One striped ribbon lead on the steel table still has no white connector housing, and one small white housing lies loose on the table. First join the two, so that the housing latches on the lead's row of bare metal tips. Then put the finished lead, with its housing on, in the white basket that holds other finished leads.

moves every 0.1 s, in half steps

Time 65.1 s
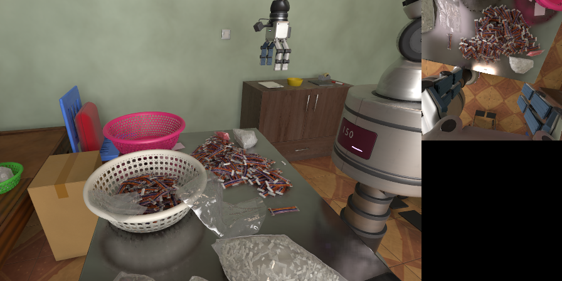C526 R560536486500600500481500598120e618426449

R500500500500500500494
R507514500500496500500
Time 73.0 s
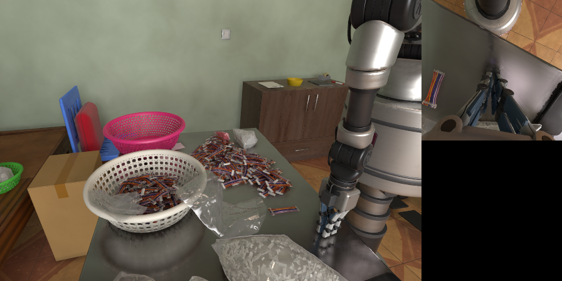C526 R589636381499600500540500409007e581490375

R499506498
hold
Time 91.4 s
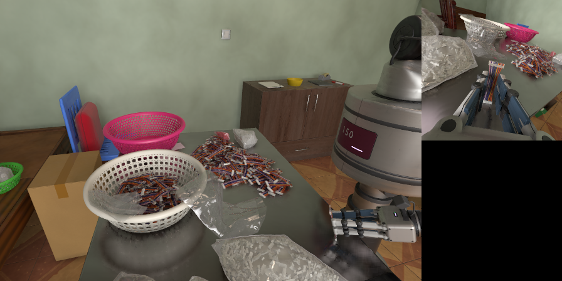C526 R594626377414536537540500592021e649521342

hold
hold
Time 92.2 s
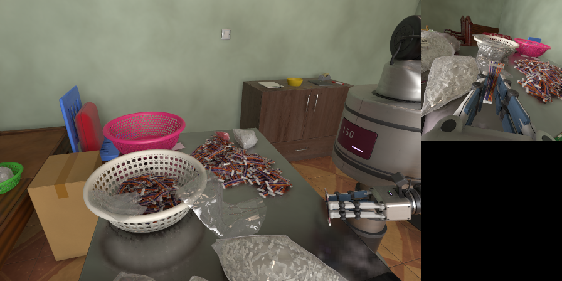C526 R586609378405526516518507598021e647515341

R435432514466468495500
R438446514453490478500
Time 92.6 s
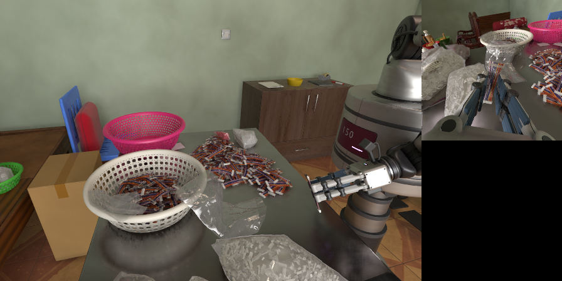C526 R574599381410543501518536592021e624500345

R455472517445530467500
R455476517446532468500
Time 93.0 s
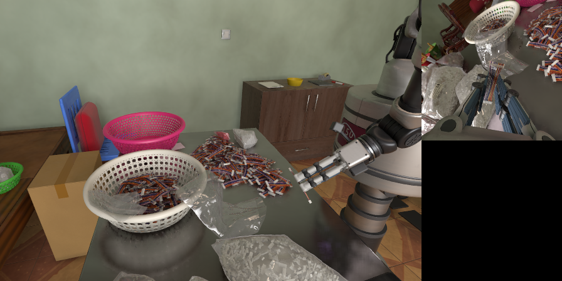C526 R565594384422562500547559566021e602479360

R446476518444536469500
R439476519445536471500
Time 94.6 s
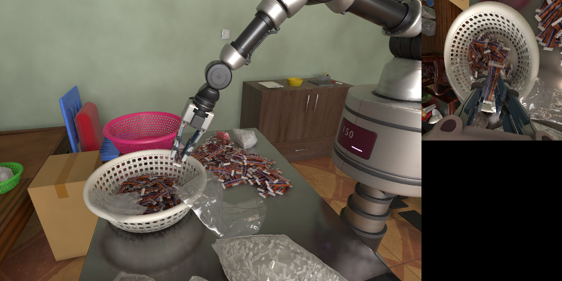C526 R475590414457590495590543508021e566476422

R424532519503502500500
R447526513
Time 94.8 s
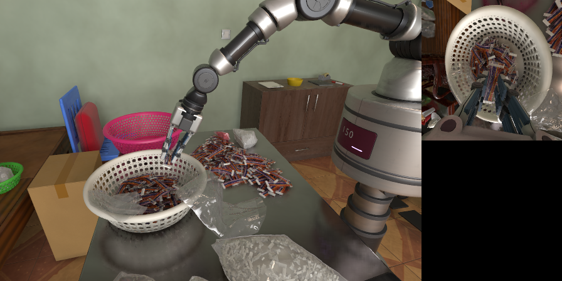C526 R468593416457590497590543508021e563485423

R471518505
hold
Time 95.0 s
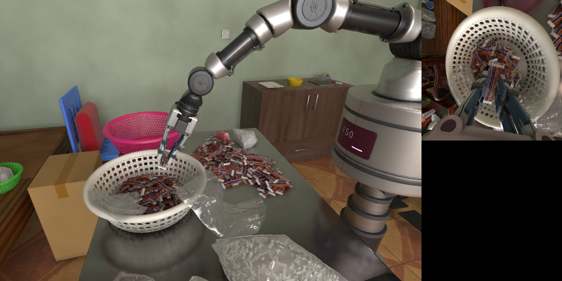C526 R466594417457590497590544507021e562490424

R499502496
hold
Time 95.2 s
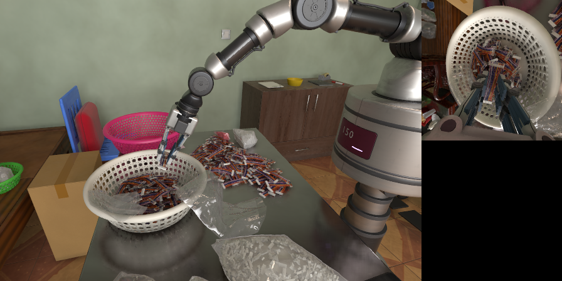C526 R466594417456590497589544508021e562490424

hold
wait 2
R499502498
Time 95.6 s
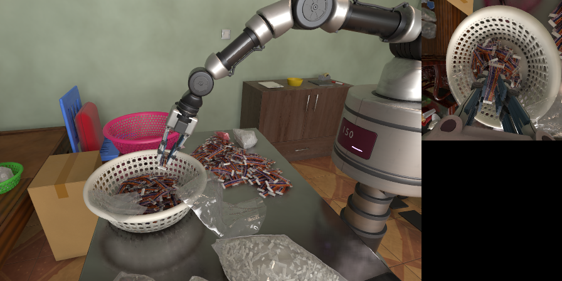C526 R466594417456590497590544508021e562490424

R499502498
hold
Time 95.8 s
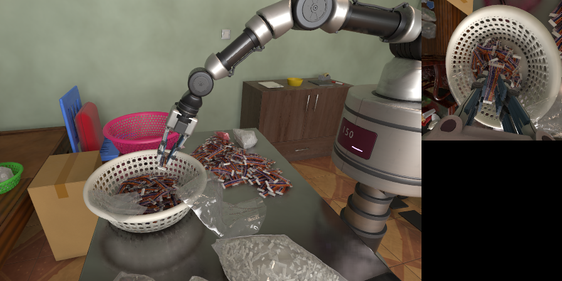C526 R466594416456590497590544508021e562491424

hold
R492518496
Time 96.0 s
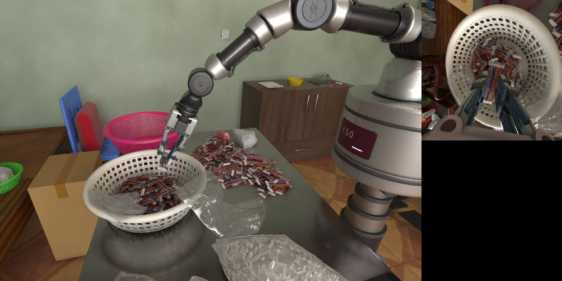C526 R466594416456590497590544508021e562491424

R482538493
R476556491500500503500
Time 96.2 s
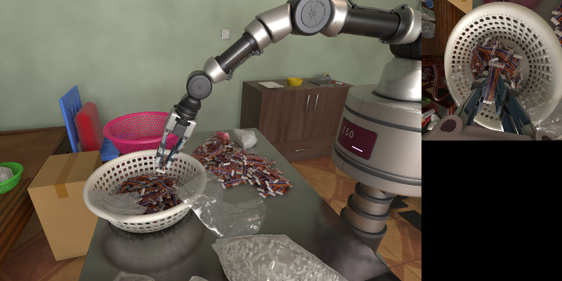C526 R464598416457590497590544508021e561496423

R476562491
R481560492499500506500
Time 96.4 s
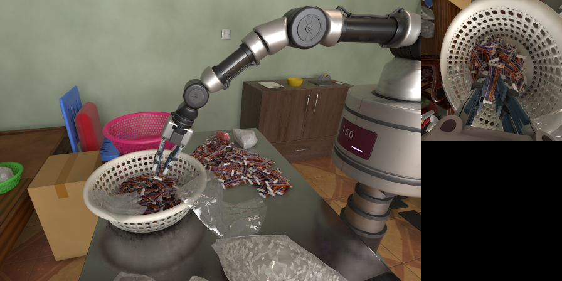C526 R462604415456590496589544508021e560504423

R486556495499498506500
R490546497
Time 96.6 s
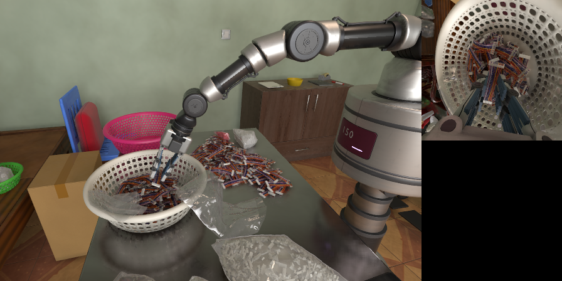C526 R460608414455589496589546508021e560511423

R497534500
R500518500
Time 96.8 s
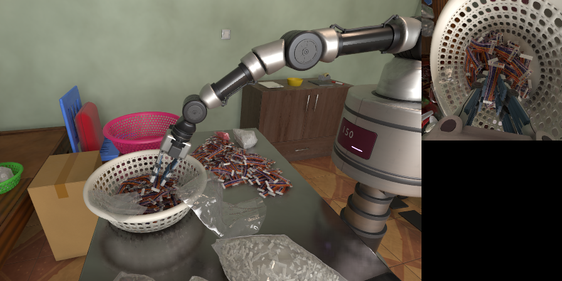C526 R460613414454589496588546508021e561516423

R500506500
hold
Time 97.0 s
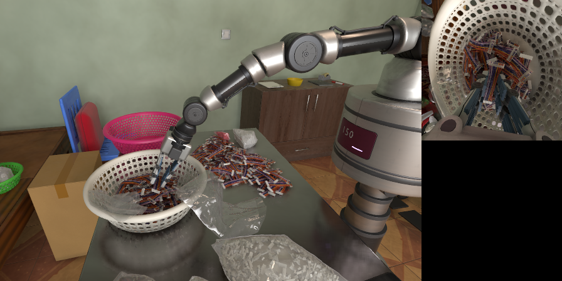C526 R460614414454588496588547508021e561517423

hold
hold
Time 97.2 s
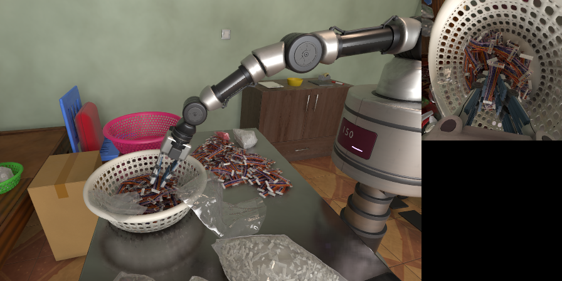C526 R460614414454588496588547508021e561517423

hold
hold
R498498501
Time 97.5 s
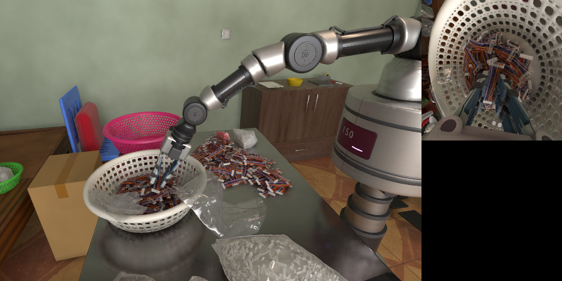C526 R460614414454588496588547508021e561517423

hold
hold
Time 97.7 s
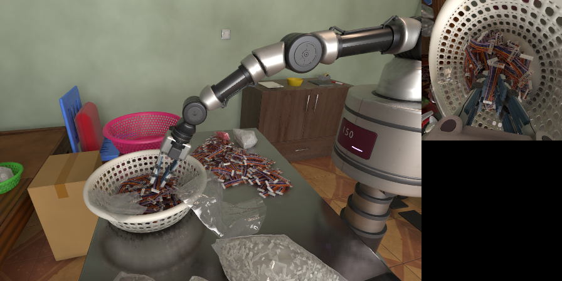C526 R459614414454588496588547508021e561517423

hold
hold
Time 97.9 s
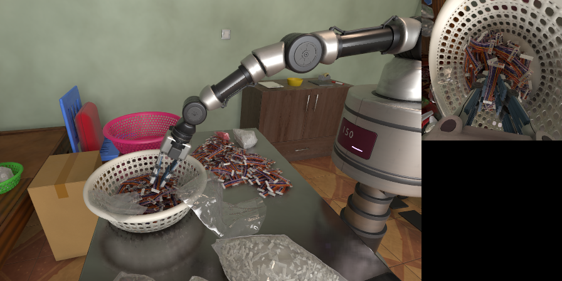C526 R459614414454588496588547508021e561517423

R500500500500500500517
hold
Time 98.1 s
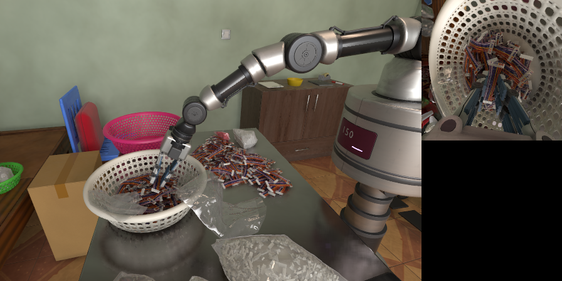C526 R459614414454588496588547508023e561517423

hold
hold
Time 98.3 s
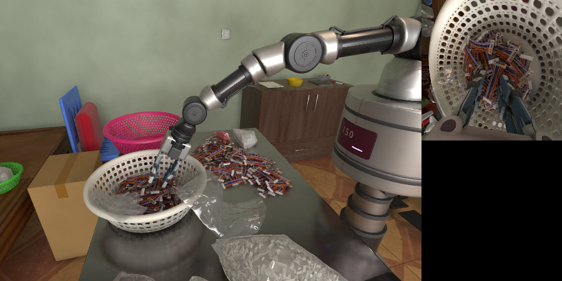C526 R459614414454588496588547508036e561517423

hold
hold
